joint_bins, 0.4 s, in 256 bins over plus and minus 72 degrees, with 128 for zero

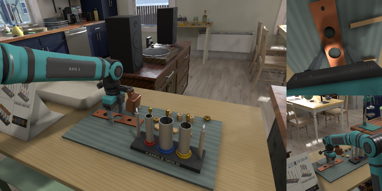R joints 11 7 103 0 69 84, 701 -128 26, 0 0 -100, 100 -9 0, 71. Camera 120 -495 489, 82 32 -48, 34 -94 -5

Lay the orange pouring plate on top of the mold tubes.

128 128 128 128 127 128 103
